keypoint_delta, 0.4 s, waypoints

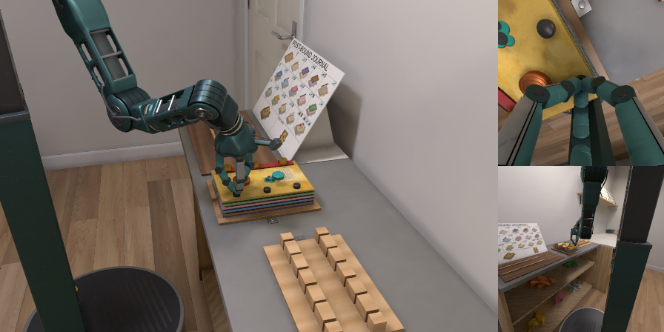R -30 548 875, 0 100 -1, -72 -1 -70, 0, tips 0 -8 153, 7 4 153, -7 4 153. Base. Camera 630, 0 49 87, 100 0 0

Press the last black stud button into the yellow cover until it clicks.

R500511499500501502500501502t500504498i494496497m507496497 B500500500
